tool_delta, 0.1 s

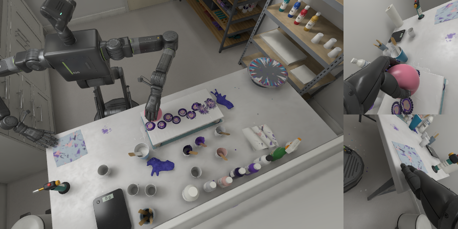R -851 1110 399, 3 100 -3, 94 -4 -34, 29, tips 56 104 74, 26 143 97, 4 153 102, -17 145 98, -40 123 85. L -120 902 486, 0 100 -1, 35 1 94, 73, tips 16 -1 124, 21 -88 126, 4 -89 125, -12 -86 122, -28 -85 109. Base. Camera 1097, 0 89 46, 100 0 0

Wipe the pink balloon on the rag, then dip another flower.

R502496504504501500485i500500500m501488511r500500500l500500500 L424563500500500474485t500494501i500503501m500502500r499502500
